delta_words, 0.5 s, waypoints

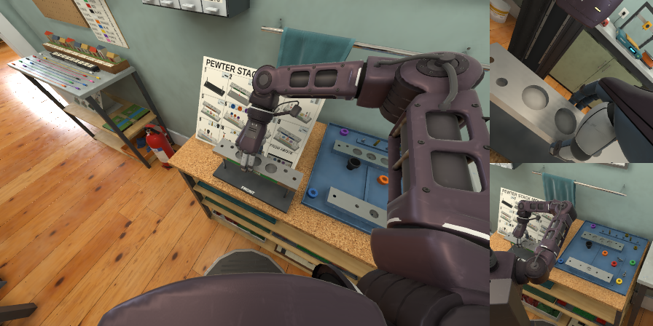R 26 379 271, 4 100 -3, -49 0 -87, 50, tips 13 8 105, 20 71 105, 5 71 106, -9 36 47, -18 35 43. Base. Camera 512, 0 82 57, 100 0 0

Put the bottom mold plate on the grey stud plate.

R left 4 down 11 near 1 ccw 1 close 15t501528494i499485498m500486497r500499500l501499501 B500500500
